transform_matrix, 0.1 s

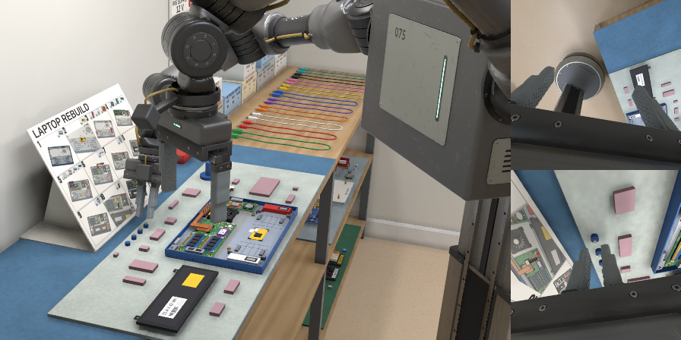R 486 -520 47, 19 28 -94, -82 57 0, 16. L 531 123 371, 0 0 -100, 34 -94 0, 110. Base. Camera 742 981 766, -31 -88 -37, -95 31 4
right matrix: -0.539 -0.820 0.192 0.486 -0.770 0.572 0.283 -0.520 -0.342 0.005 -0.940 0.047; gripper: 0.016
left matrix: 0.940 0.342 -0.002 0.531 0.342 -0.940 0.004 0.123 0.000 -0.005 -1.000 0.371; gripper: 0.110
base: 0.000 0.000 0.000

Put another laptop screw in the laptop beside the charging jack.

right matrix: -0.535 -0.823 0.194 0.486 -0.773 0.569 0.282 -0.519 -0.342 0.001 -0.940 0.043
left matrix: 0.940 0.342 -0.002 0.531 0.342 -0.940 0.004 0.123 0.000 -0.004 -1.000 0.371
